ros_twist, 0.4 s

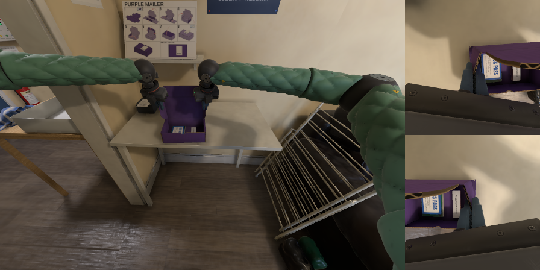R 798 27 167, 37 8 -93, 30 -95 4, 2. L 785 256 168, 38 -3 -92, -21 -98 -5, 2. Base. Camera 149 7 495, 78 4 -62, 5 -100 0

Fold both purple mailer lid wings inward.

right_twist: {linear: {x: -0.057, y: 0.026, z: -0.045}, angular: {x: 0.28, y: -0.59, z: -0.78}}
right_gripper: {position: 0.000}
left_twist: {linear: {x: -0.053, y: -0.036, z: -0.047}, angular: {x: -0.22, y: -0.61, z: 0.87}}
left_gripper: {position: 0.000}
cmd_vel: {linear: {x: 0.000, y: 0.000}, angular: {z: 0.000}}
